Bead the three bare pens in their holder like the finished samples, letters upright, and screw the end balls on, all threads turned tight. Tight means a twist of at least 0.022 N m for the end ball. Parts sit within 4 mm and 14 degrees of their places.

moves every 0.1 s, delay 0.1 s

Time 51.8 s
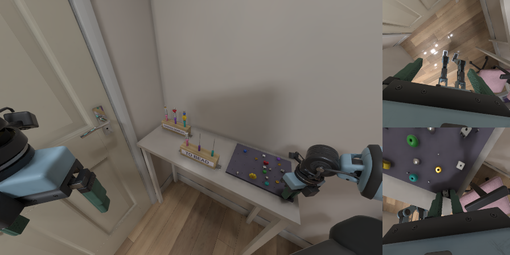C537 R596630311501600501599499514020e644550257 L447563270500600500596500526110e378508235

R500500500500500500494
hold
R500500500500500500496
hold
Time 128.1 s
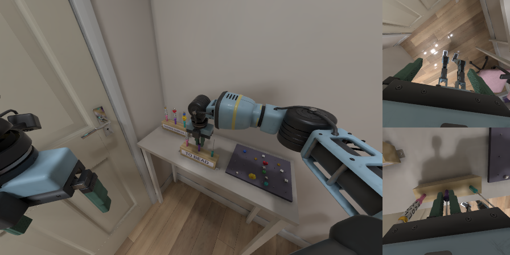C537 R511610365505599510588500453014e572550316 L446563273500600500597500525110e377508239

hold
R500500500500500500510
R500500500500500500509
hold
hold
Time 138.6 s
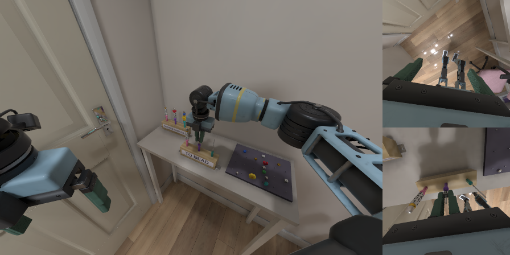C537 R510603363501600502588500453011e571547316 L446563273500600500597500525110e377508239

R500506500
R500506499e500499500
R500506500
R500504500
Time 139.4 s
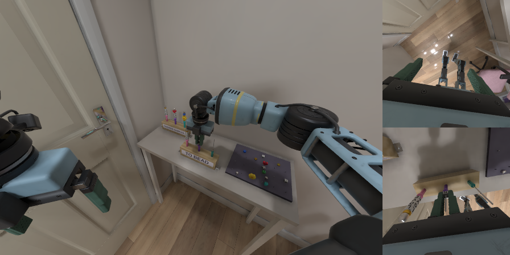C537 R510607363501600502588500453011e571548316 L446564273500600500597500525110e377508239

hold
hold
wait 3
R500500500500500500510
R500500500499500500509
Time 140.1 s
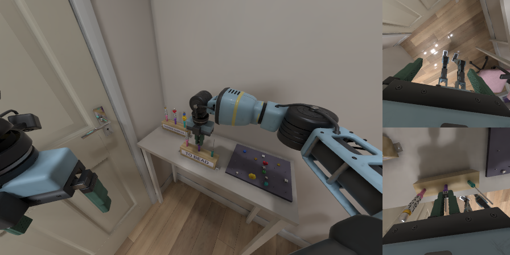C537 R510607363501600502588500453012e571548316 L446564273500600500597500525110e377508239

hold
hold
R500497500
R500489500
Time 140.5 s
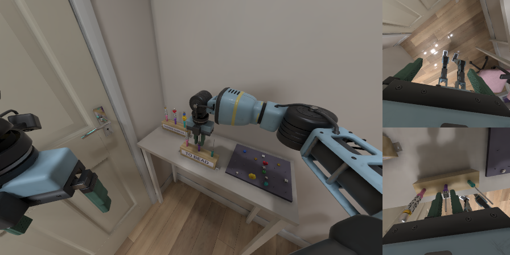C537 R510607363501600501588500453020e571548316 L446564273500600500597500525110e377508239

R500478500
R500469500
R502463500
R506463500
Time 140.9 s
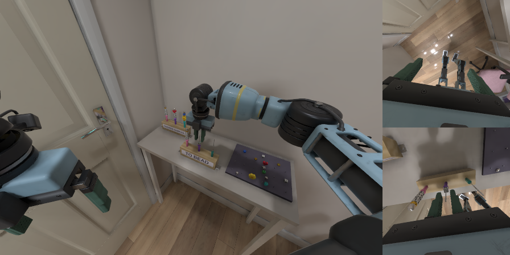C537 R510596363501600501588500453020e571543316 L446564273500600500597500525110e377508239

R515472500
R530492500500500500500
R543510500
R550520500
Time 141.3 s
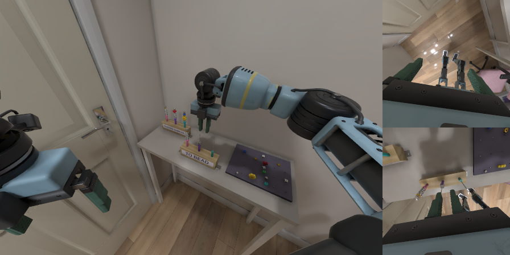C537 R520588363501600501588500453020e582541314 L446564273500600500597500525110e377508239

R549521499
R549521499
R549521499500499500500
R550522500e534507484
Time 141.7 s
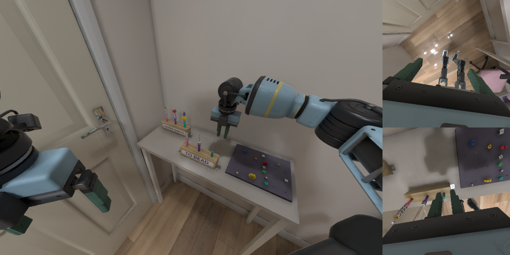C537 R541597362501600501588500453020e599546308 L446564273500600500597500525110e377508239

R550521500e532505483
R549521500
R549522499
R548520500
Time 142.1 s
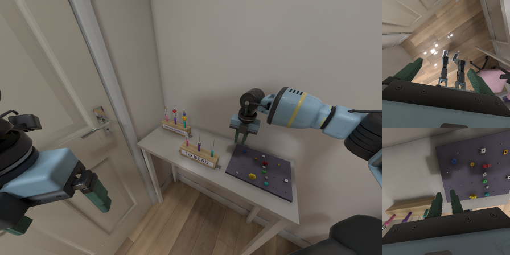C537 R562607362501600501589500454020e612549301 L446564273500600500597500525110e377508239

R549521500
R550520500
R547520500500499500500
R538518499
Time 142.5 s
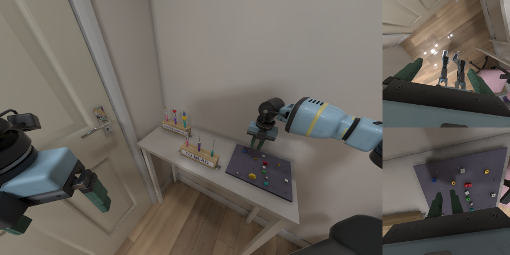C537 R584615361501600501589500454020e621552293 L446563273500600500597500525110e377508239

R528516500
R516516500
R507514500
R502508500
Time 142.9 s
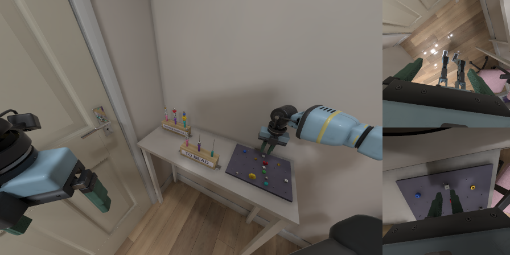C537 R594623361500600501589500455020e623554291 L446563273500600500597500525110e377508239

hold
R500500500
hold
R500502500
R500508500
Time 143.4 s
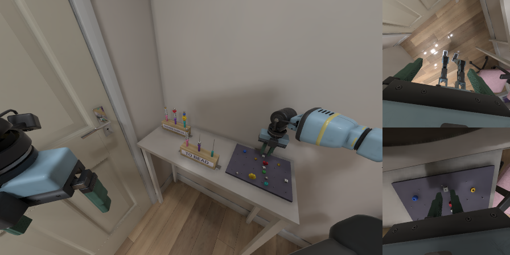C537 R595624361501600501589500455020e623554291 L446563273500600500597500525110e377508239

R500514500
R500516500e498502501
R499512500
R499506500
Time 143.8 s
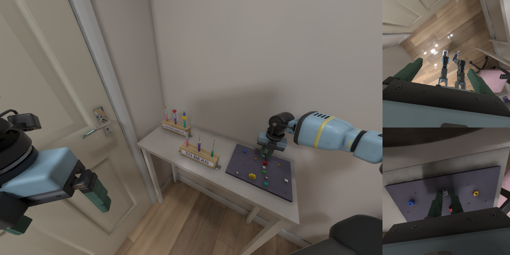C537 R594630361501600501589500455020e622555292 L446563273500600500597500525110e377508239

hold
hold
R501500500500501500494
hold
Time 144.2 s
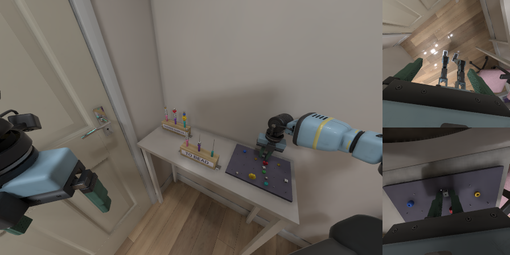C537 R595631361501600501589500454014e622556292 L446564273500600500597500525110e377508239

R500500500500500500495
hold
R500500500500500500496
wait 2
R500492500
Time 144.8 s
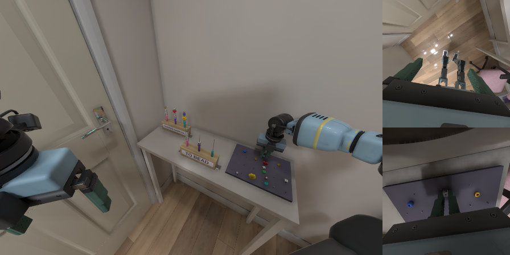C537 R595631361501600501589500454011e622556292 L446564273500600500597500525110e377508239

R499482500
R491474501
R479471500
R465472500
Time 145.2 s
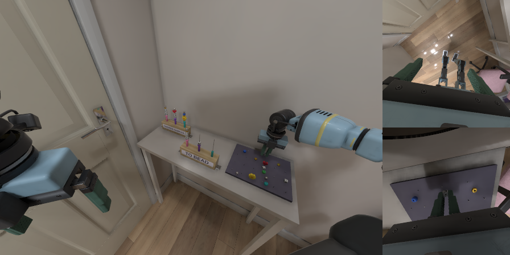C537 R592622361500600501589500454011e622553292 L446563273500600500597500525110e377508239

R454475500
R450478500
R449478500e479490517
R448477500
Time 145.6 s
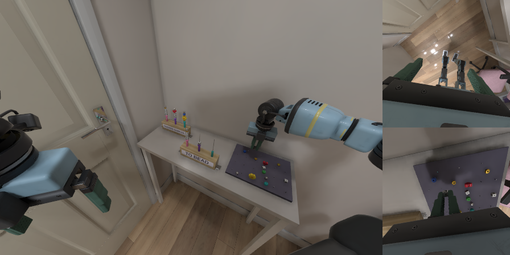C537 R573612361501600501589500454011e614550299 L446564273500600500597500525110e377508239

R448477500
R448478500500501500500
R449478500
R449478500
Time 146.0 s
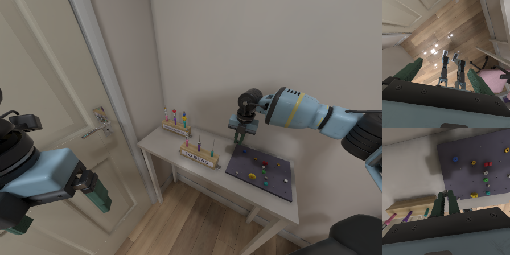C537 R550602362501600501588500453011e601547307 L446564273500600500597500525110e377508239

R449477500
R448478500
R449478501e459486512
R450479501
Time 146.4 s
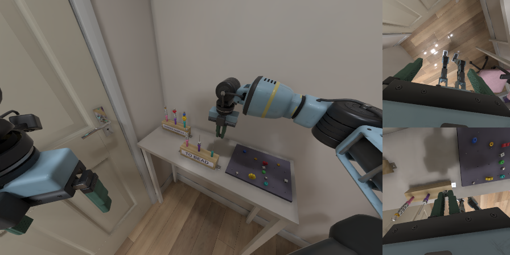C537 R527592362500600501588500453011e584542314 L446564273500600500597500525110e377508239

R452482500
R465494499
R484508500
R496512501
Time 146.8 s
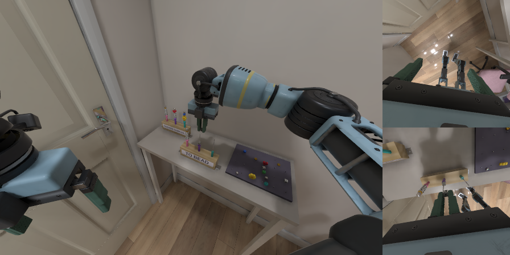C537 R510587362501600501588500453011e571540316 L446563273500600500597500525110e377508239

hold
hold
hold
R500501500500501500500
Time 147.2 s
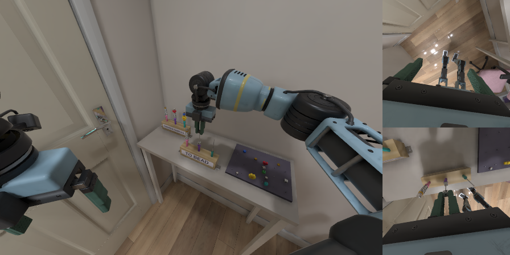C537 R510589362500600501588500453011e571540316 L446563273500600500597500525110e377508239

R501503500
R501505500
R500506500
R500506500
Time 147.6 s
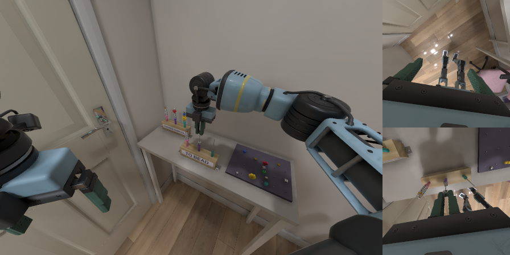C537 R510591362500600501588500452011e571541316 L446563273500600500597500525110e377508239

R500505500
R500505500
R500505500
R500506500
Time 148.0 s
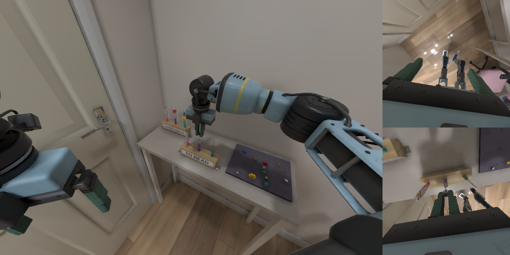C537 R510593362500600501588500452011e571542316 L446563273500600500597500525110e377508239

R500506500
R500506500
R500505500
R500505500
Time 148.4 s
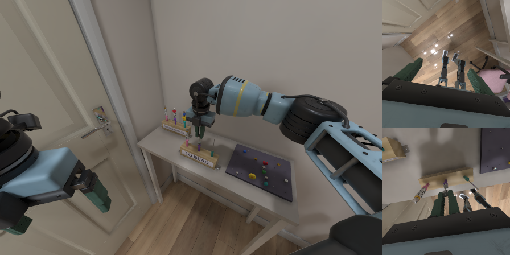C537 R510596362500600501588500452011e572544316 L446563273500600500597500525110e377508239

R500505500
R500505500
R500505500
R500506500
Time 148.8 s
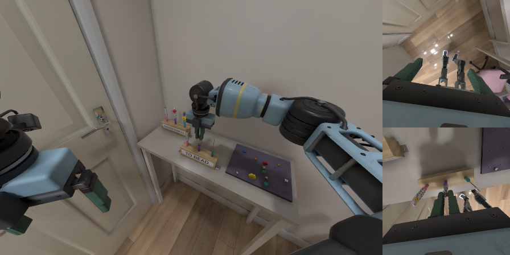C537 R510598362500600501588500452011e572545316 L446563273500600500597500525110e377508239

R500506500
R500506500
R500505500
R500505500
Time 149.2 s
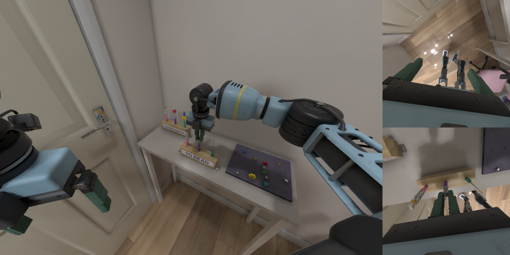C537 R510600362500600501588500452011e572546316 L446563273500600500597500525110e377508239

R500505500
R500505500
R500505500
R500504500
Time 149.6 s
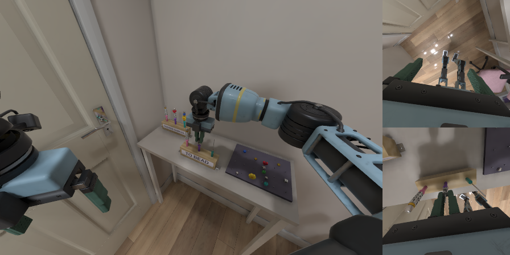C537 R510603362500600501588500452011e572547316 L446563273500600500597500525110e377508239

hold
R500501500
hold
hold
R500500500500500500510
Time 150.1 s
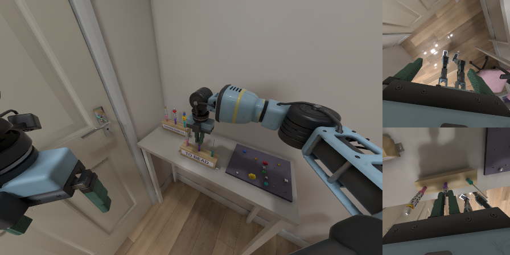C537 R510604362500600501588500452011e572547316 L446563273500600500597500525110e377508239

R500500500500500500509
hold
hold
R500497500
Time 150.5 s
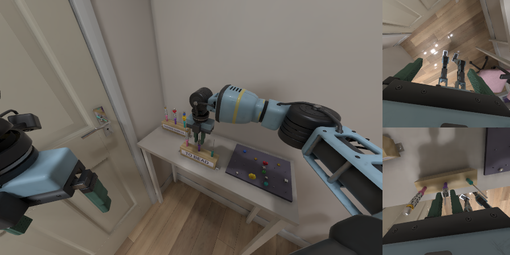C537 R510604362500600501588500452020e572547316 L446563273500600500597500525110e377508239

R500488500
R500477500
R500467500
R501462500
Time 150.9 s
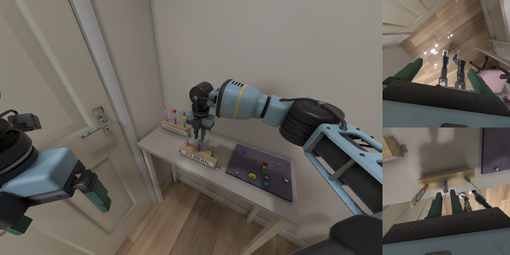C537 R510595362500600501588500452020e572543316 L446563273500600500597500525110e377508239

R504460499
R512465498500499500500
R525478495500497500500
R537493492500495500500
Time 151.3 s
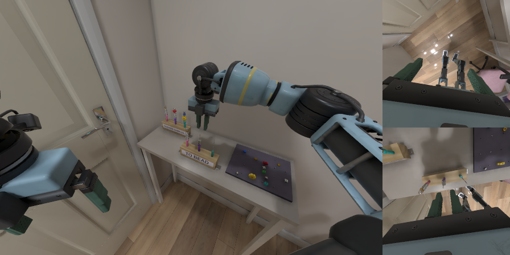C537 R515580361500600502589501454020e576537315 L446564273500600500597500525110e377508239

R544510491500494500500e543504491
R546522490499494500500e545509488
R547528490499495499500
R547529490500495499500
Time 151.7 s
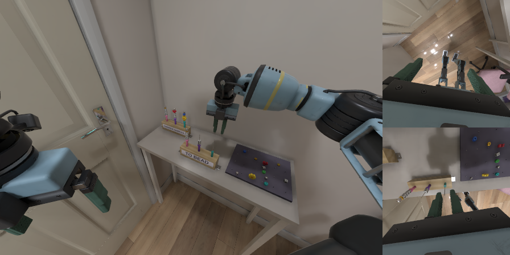C537 R535588357501600501592500462020e595540310 L446564273500600500597500525110e377508239

R547528490500494500500
R547529489499494500500
R546528490500495500500
R546528490500495500500
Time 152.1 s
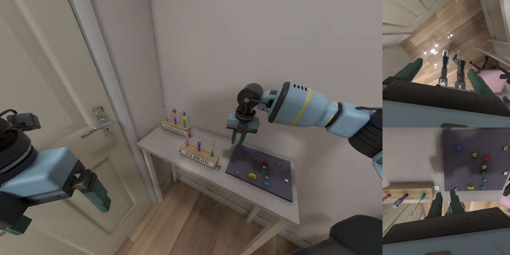C537 R555600352501600501595500470020e612546300 L446563273500600500597500525110e377508239

R546528490500495500500
R546528490500495500500
R546528490500494500500e525504475
R543527491500494500500
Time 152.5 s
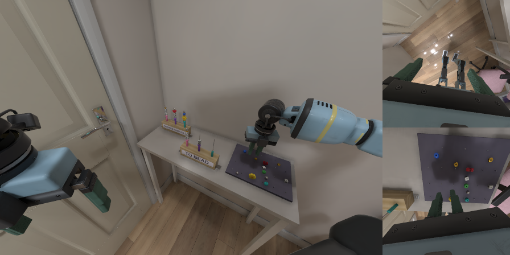C537 R575612347500600501597500478020e625550289 L446563273500600500597500525110e377508239

R536523493500496500500
R526519494500497500500
R516518497
R507515499
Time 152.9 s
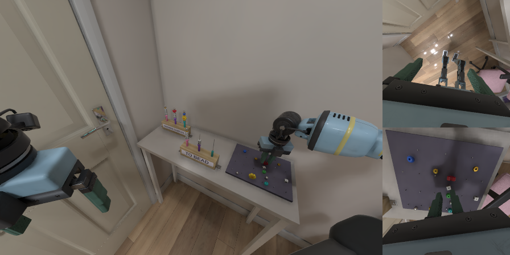C537 R587621345500600502599500483020e630551282 L446563273500600500597500525110e377508239

R502509499
hold
hold
R500506500500499499500
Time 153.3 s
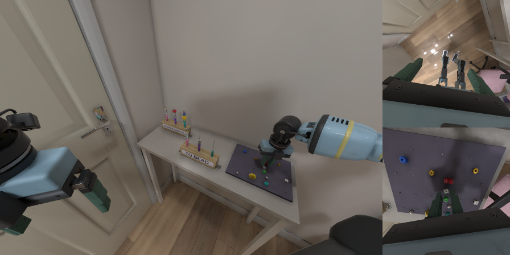C537 R588624344500600501598500483020e630552282 L446563273500600500597500525110e377508239

R500513500500498499500
R500516500
R500514501
R500508500
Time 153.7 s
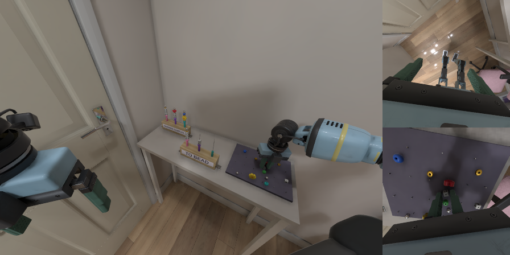C537 R588629345501600501599499484020e629554283 L446563273500600500597500525110e377508239

hold
hold
hold
R500500500500500500494
hold
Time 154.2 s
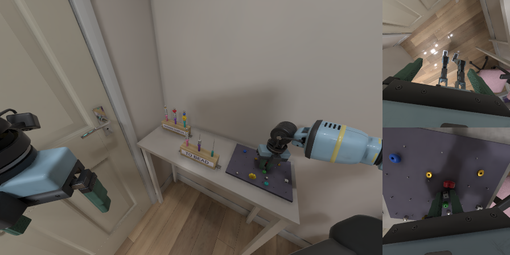C537 R588630344501600501599499484014e629554283 L446563273500600500597500525110e377508239

R500500500500500500494
R500500500500500500495
hold
R500500500500500500496
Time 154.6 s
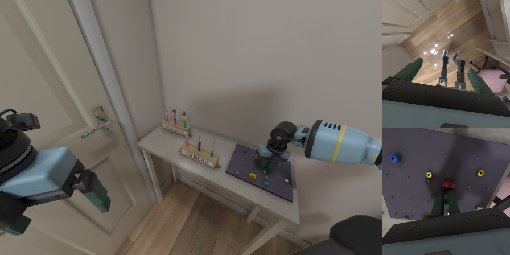C537 R588630344501600501599499484011e629554283 L446563273500600500597500525110e377508239

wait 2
R500495500
R499486501
R497477501
R493469501
R485467503499501500500
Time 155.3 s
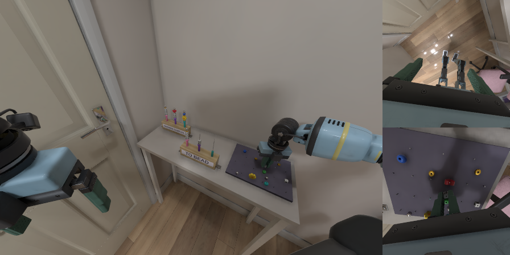C537 R587623345501600501599499484011e630552283 L446563273500600500597500525110e377508239

R476469506499503500500e489490514
R466473508500505500500
R459476510500506500500
R455479510499506500500
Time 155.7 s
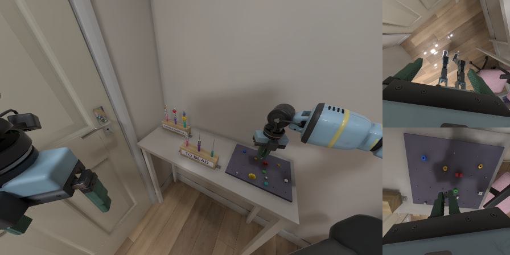C537 R575610348501600501598499479011e623549291 L446564273500600500597500525110e377508239

R453478511500506500500
R453479511501506500500
R453479511500505501500
R454479511500505501500e465489523
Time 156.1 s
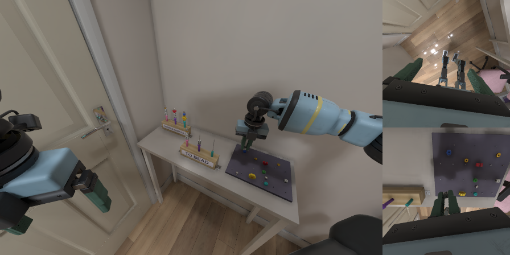C537 R555601353501600501595500470011e610547302 L446564273500600500597500525110e377508239

R453478511500506500500
R453478510500506500500
R454479510501506500500
R455479511501506500500
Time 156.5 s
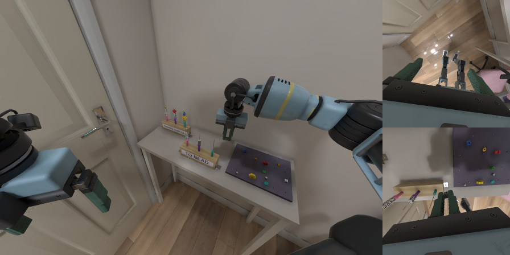C537 R534592357500600501593500462011e593542311 L446563273500600500597500525110e377508239

R453478511500505500500
R456486510500505500500
R462498509501505500500
R474509506501503501500
